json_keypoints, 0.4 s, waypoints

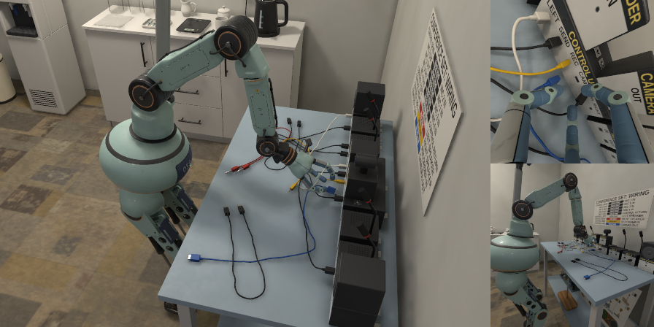R 586 -24 73, 80 11 -59, 41 -82 40, 34, tips 0 -25 146, 21 12 147, -22 13 146. Base. Camera 596 -1158 1027, -20 76 -62, 97 25 0
{"arm": {"points": [490.2, -37.9, 143.9, 575.2, -2.4, 62.5, 597.4, -46.4, 84.3], "thumb": [0.0, -24.9, 146.4], "index": [21.1, 12.3, 146.6], "middle": [-22.2, 12.7, 146.5]}, "base": [0.0, 0.0, 0.000]}

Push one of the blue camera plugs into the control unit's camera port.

{"arm": {"points": [491.8, -88.6, 152.2, 550.5, -22.5, 67.4, 587.1, -49.1, 86.1], "thumb": [0.0, -23.2, 146.9], "index": [19.6, 11.1, 146.7], "middle": [-20.2, 12.2, 146.6]}, "base": [0.1, 0.0, 0.000]}
